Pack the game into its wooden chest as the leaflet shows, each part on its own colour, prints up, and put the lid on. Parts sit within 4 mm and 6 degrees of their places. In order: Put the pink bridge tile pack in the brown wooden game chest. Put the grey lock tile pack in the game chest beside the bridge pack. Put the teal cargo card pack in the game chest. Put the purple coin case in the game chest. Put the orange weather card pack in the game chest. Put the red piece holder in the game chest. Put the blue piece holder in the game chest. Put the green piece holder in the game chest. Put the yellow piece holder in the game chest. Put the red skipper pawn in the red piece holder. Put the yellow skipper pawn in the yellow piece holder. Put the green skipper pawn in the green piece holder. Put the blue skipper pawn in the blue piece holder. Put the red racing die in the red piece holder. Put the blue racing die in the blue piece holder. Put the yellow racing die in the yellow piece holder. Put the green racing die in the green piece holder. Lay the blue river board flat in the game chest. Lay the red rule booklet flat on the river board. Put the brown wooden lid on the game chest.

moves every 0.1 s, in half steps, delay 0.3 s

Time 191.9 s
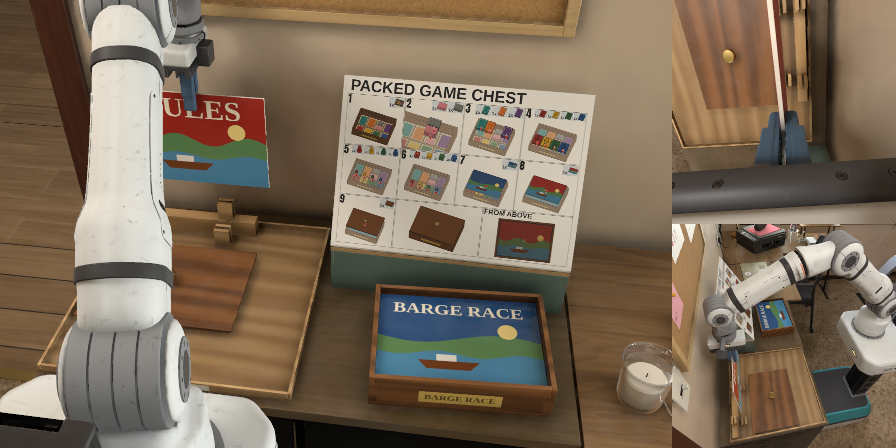C540 R438677536498600497515504599004e442590449

R593512431490498503500
R592512430489498501500
R592512430489498501500
R593512431489498501500
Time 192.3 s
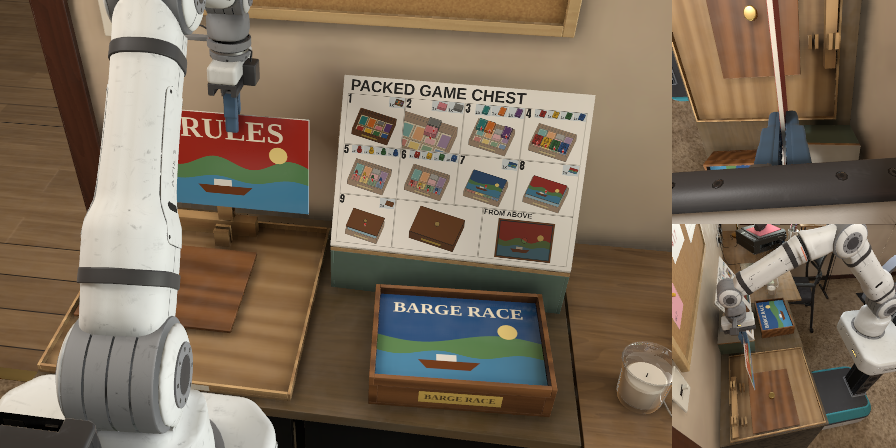C540 R458680521496599490514511598004e452583442

R593512431490498503500
R592512433490500503500
R592512433489500501500
R593512431489498501500
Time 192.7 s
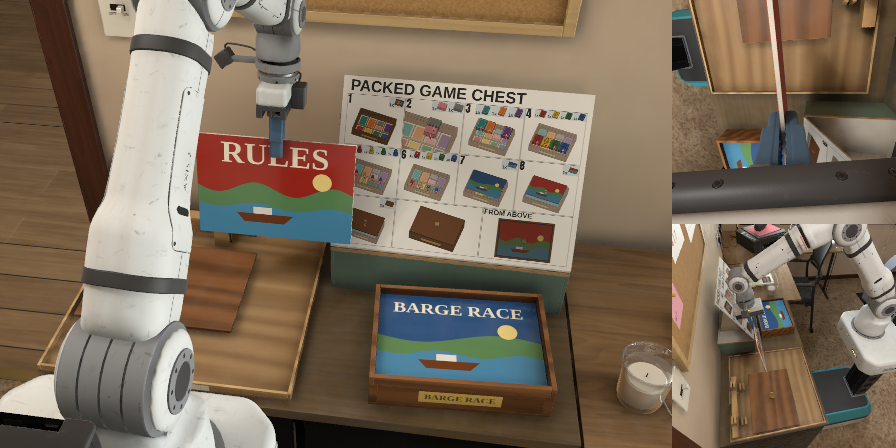C540 R477683506494598482512519597004e461579437

R592512430489498501500
R592512430492498501500
R592512433494498501500
R594512434496500499500
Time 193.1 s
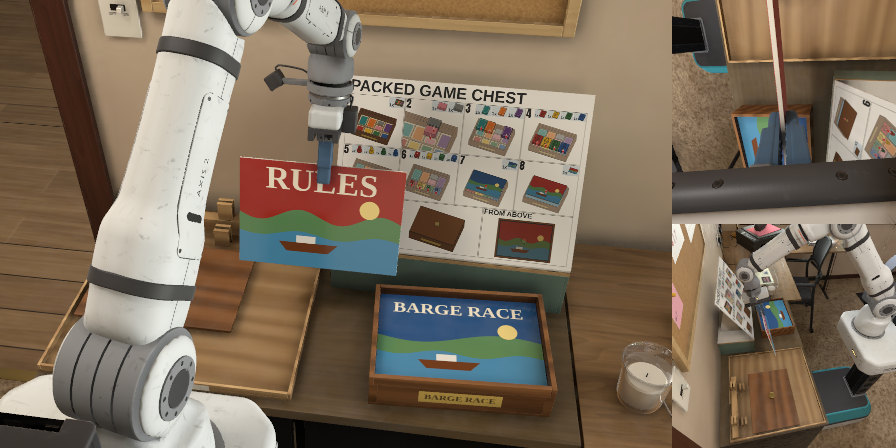C540 R496686491493596475511526596004e471578433

R594512434497500500500
R592512433
R592512433
R594514434
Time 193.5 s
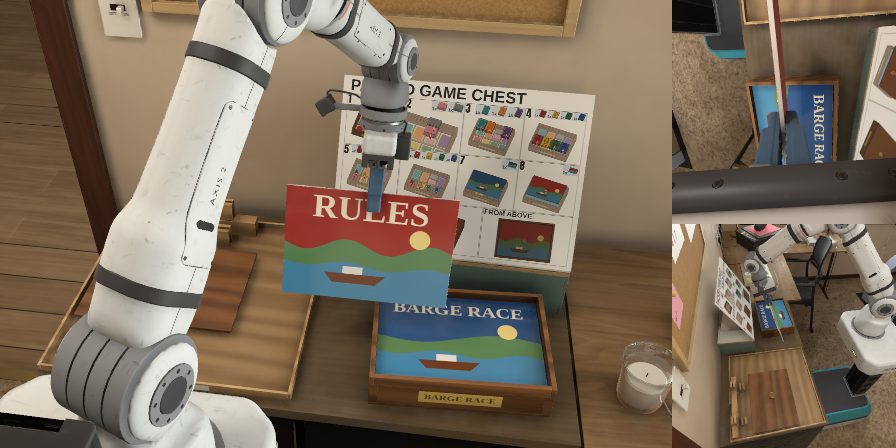C540 R516688476492595470510530595004e480579429

R591516437
R583520441
R560524456
R537526473
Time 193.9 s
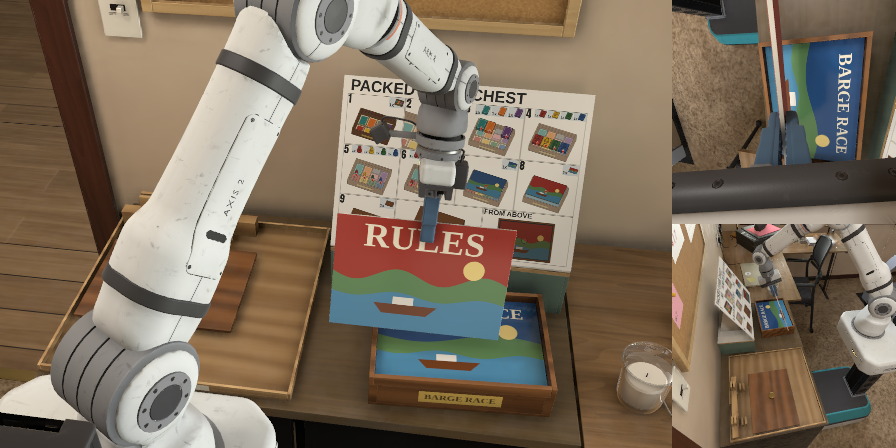C540 R535691462491595470510531595004e490580423

R516516490
hold
hold
hold
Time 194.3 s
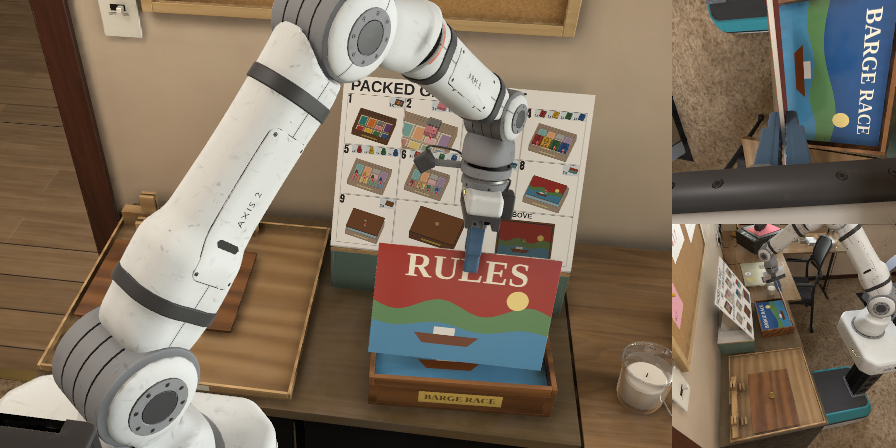C540 R548697452491595470510531595004e498583420

R501508498
R501516498
R502522497
R504520498
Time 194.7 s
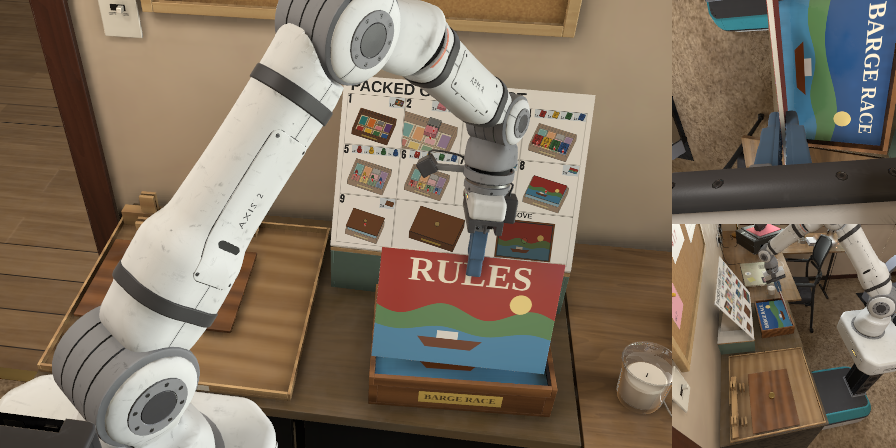C540 R549697452492595470510531595004e499584420

R514512496
R519502495
R514502496500498497500
R500506497499498494500
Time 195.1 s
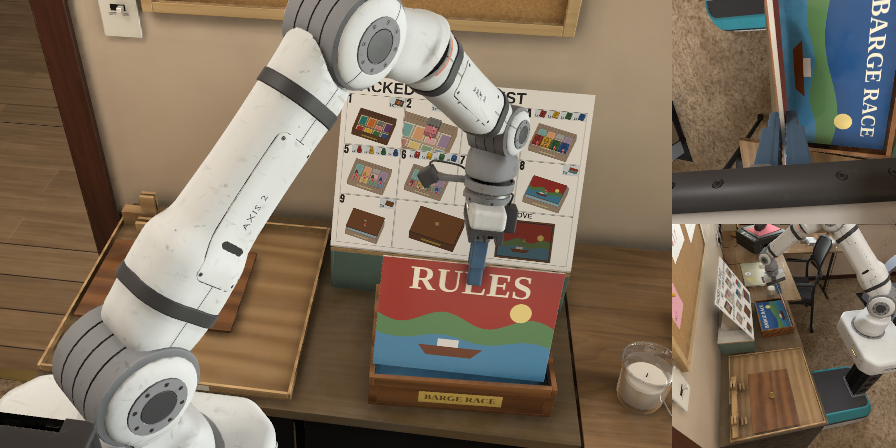C540 R549702451492595470510531595004e500586421

R491508495499498492500
R489508494
R491508493498498496500
R491508493498498499513
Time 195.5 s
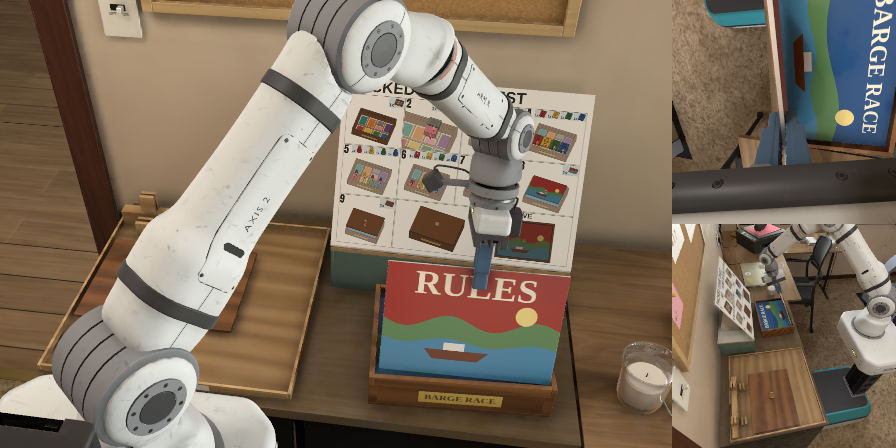C540 R551703450493595470510531595004e502587421

R492504494500500500500
hold
hold
R500500503500500500513
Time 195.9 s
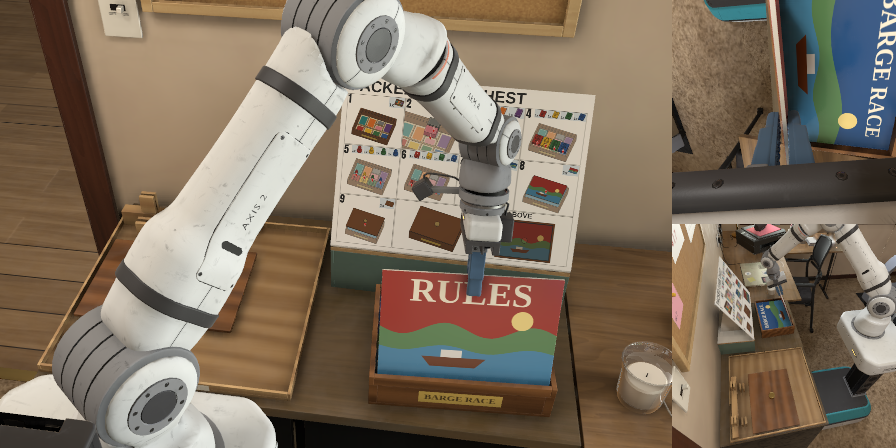C540 R549705449496595469509531595012e500586421

R502504514503500500500
R502510527504500498518
R503516535504500498500
R503522538504500501517
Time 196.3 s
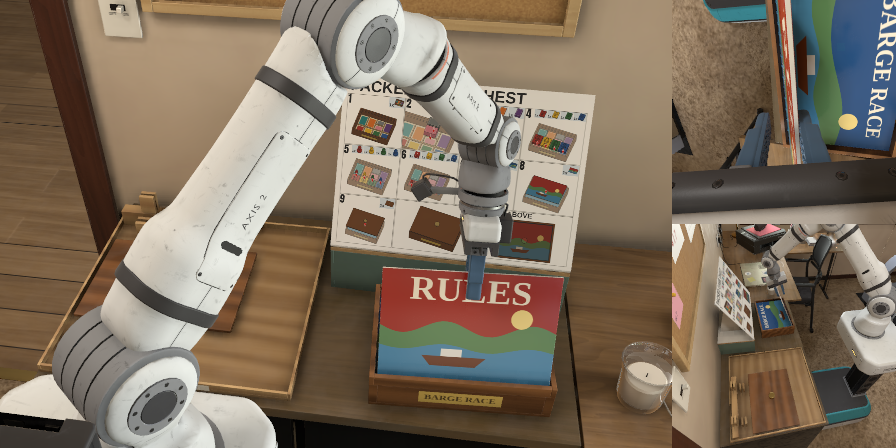C540 R549705449496595470510531595030e500585421

R504526537504500501500
R502530532506500499517
R502534530506500499500
R503538528506500499511
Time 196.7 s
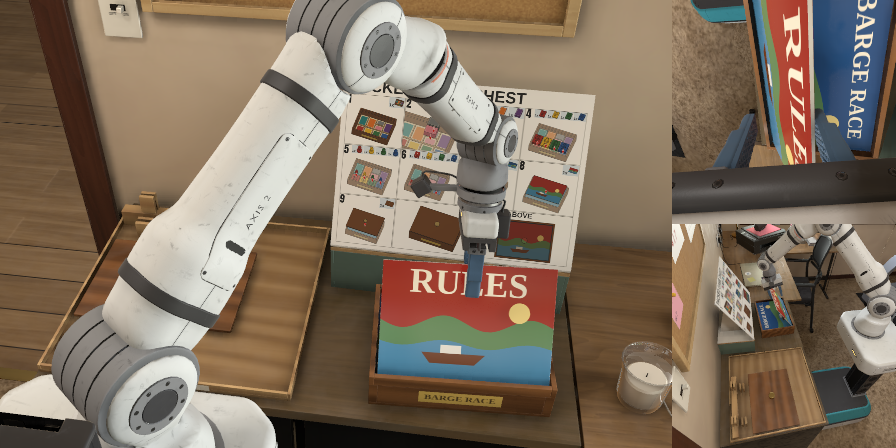C540 R550709457496596473510528596056e501589425

R503542528
R500546528506500499500
R500550528506500499500
R502552527506500499500
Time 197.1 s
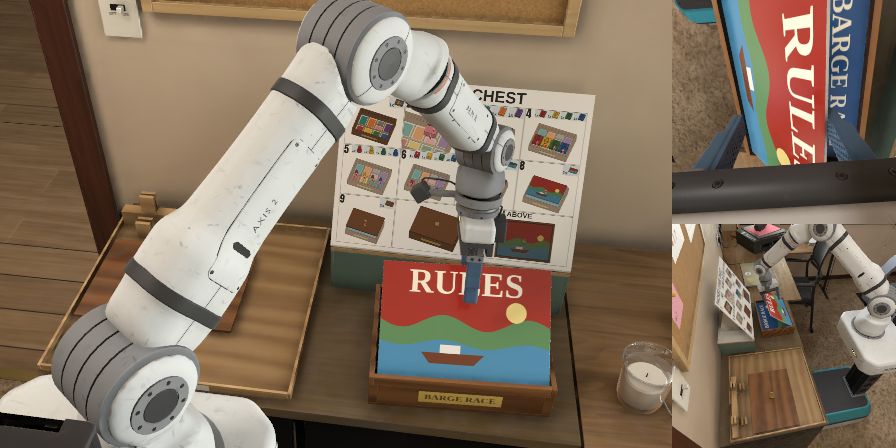C540 R550716463497597476510524596076e503595429

R503552522
R502548517
R501538511
R501526508
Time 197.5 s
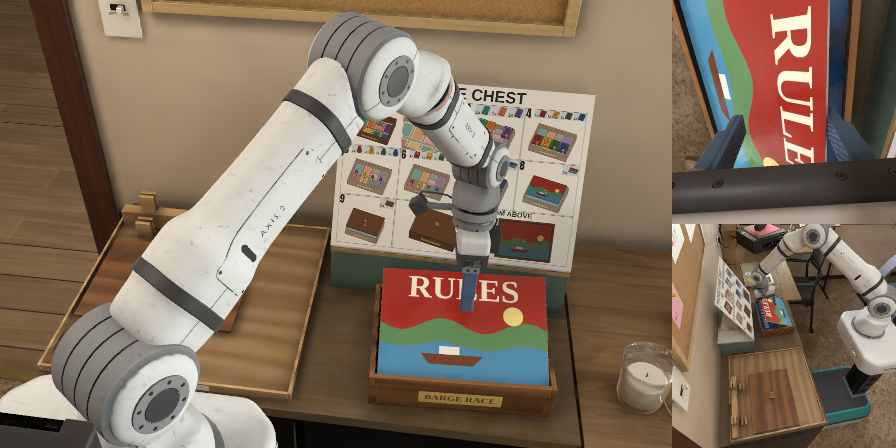C540 R551727469497598479510521597076e506602434

R501518508
R501514508
R501510511
R500502516
